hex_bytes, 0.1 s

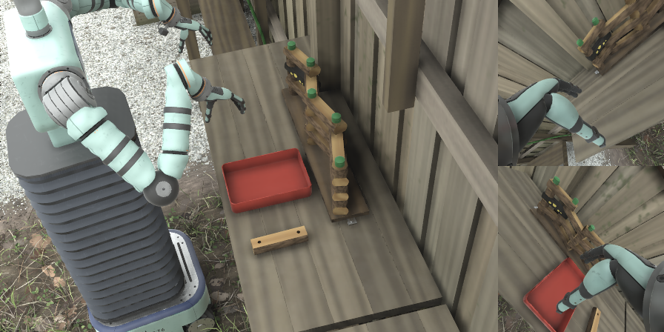R -193 1123 1297, 0 100 0, 94 0 33, 81, tips 13 -10 103, 20 89 104, 5 90 105. L -300 1139 1661, 0 100 0, -94 0 -33, 81, tips 13 10 103, 20 -89 104, 5 -90 105. Base. Camera 1372, -8 72 69, 99 11 0

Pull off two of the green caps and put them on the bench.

7FE80388A800800800000800800800800800800800800800807800891800800800000800800800800800800800800800800800800
